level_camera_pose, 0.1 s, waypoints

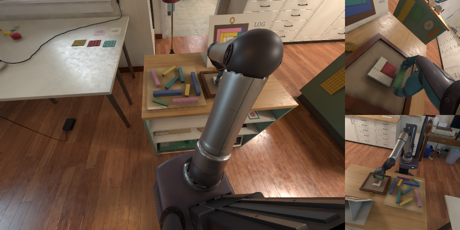R 306 511 571, -1 100 0, 100 1 9, 67, tips 14 6 124, 24 88 125, 6 88 125, -10 43 56, -22 41 51. Base. Camera 560, 0 83 55, 100 0 0
R577628393499600500600501509067t500500500i500500500m500500500r500500500l500500500 B500500500

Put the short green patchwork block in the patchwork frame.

R577631393499600500600501509053t501515500i500491500m500493500l501499501
